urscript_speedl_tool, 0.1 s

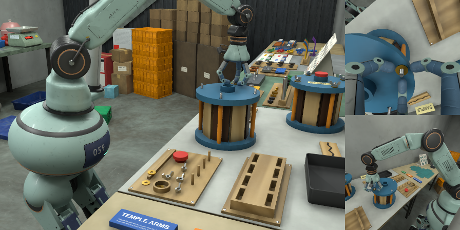R 234 334 1290, -3 100 -2, 99 3 13, 33, tips 0 -24 132, 21 12 133, -22 12 133. Base. Camera 516, 0 33 94, 100 0 0

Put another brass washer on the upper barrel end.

speedl(in_tool([0.000, -0.007, -0.033, 0.00, 0.00, 0.00]), a=5)
rq_move(196)
set_thumb([0.000, 0.000, 0.000])
set_index([0.000, 0.000, 0.000])
set_middle([0.000, 0.000, 0.000])
set_base([0.000, 0.000, 0.00])
